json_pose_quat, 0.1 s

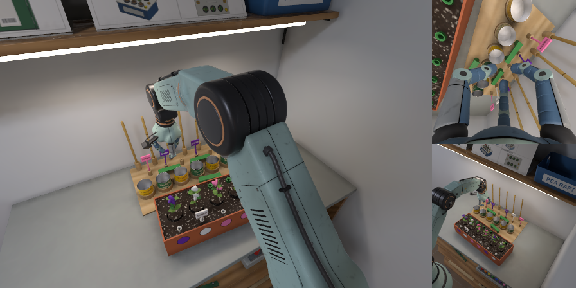R 637 46 1069, 21 0 -98, 98 -3 21, 30, tips 0 -23 146, 20 11 146, -20 12 146. Base. Camera 44 169 1574, 68 -37 -63, -48 -88 0
{"arm": {"position": [0.637, 0.046, 1.069], "rotation": [0.071, 0.714, 0.692, 0.076], "gripper": 0.030, "thumb": [0.000, -0.023, 0.146], "index": [0.020, 0.011, 0.146], "middle": [-0.020, 0.012, 0.146]}, "base": [0.000, 0.000, 0.000]}

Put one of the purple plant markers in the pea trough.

{"arm": {"position": [0.688, 0.047, 1.050], "rotation": [0.087, 0.709, 0.694, 0.090], "middle": [-0.020, 0.011, 0.146]}}
